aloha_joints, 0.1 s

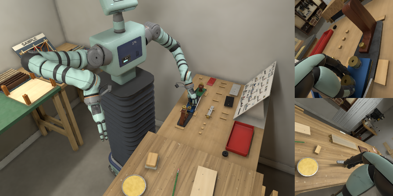R joints 30 114 -28 118 -122 73 -136, 395 -465 421, 0 0 -100, 87 -50 0, 81, tips 13 -10 103, 18 89 104, 3 90 105. L joints -1 52 -35 110 35 -50 43, 345 276 40, 0 1 -100, -95 30 0, 18, tips 13 -23 104, 20 -53 105, 5 -55 105. Torso joints 432. Base. Camera 972 -768 1081, -55 54 -63, 72 69 -5
[-0.014, 0.914, -0.619, 1.915, 0.617, -0.865, 0.752, 0.23, 0.013, -0.023, 0.104, 0.020, -0.053, 0.105, 0.005, -0.055, 0.105, 0.524, 1.983, -0.486, 2.055, -2.122, 1.277, -2.382, 1.00, 0.013, -0.010, 0.103, 0.018, 0.089, 0.104, 0.003, 0.090, 0.105, 0.432, 0.000, 0.000, 0.000]

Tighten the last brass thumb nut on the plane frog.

[0.095, 1.052, -0.764, 1.874, 0.770, -0.655, 0.520, 0.05, 0.014, -0.025, 0.104, 0.020, -0.052, 0.105, 0.005, -0.054, 0.105, 0.525, 1.988, -0.486, 2.056, -2.118, 1.274, -2.382, 1.00, 0.013, -0.010, 0.103, 0.018, 0.089, 0.104, 0.003, 0.090, 0.105, 0.431, 0.000, 0.000, 0.000]
